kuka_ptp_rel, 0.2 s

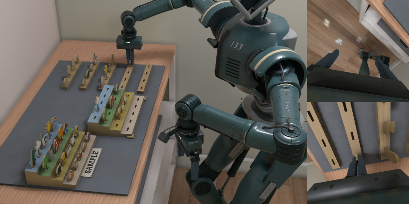R joints 67 94 -86 86 93 -72 -73, 327 -599 46, -1 0 -100, 90 -43 -1, 4. L joints 79 69 -79 124 -93 93 -126, 369 282 130, 0 0 -100, 0 -100 0, 110. Torso joints 370. Base. Camera 799 1442 1129, -23 -82 -53, -96 29 -2

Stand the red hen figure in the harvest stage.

R: PTP_REL {A1 1.25, A2 0.97, A3 2.31, A4 1.48, A5 -0.39, A6 -3.51, A7 0.72}
R: GRIP(0.4)
